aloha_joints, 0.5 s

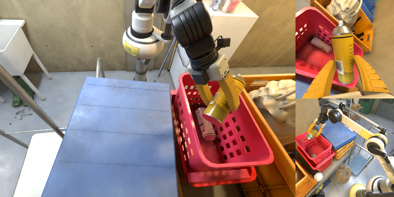R joints -44 55 83 36 70 42, 531 688 479, -15 64 -76, 14 77 62, 57. Torso joints 455. Camera 892 626 836, -51 -28 -81, -60 80 10
[-0.771, 0.964, 1.442, 0.635, 1.224, 0.740, 0.52, 0.455]

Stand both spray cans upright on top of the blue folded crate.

[-0.663, 0.925, 1.507, 0.866, 1.188, 0.898, 0.43, 0.455]
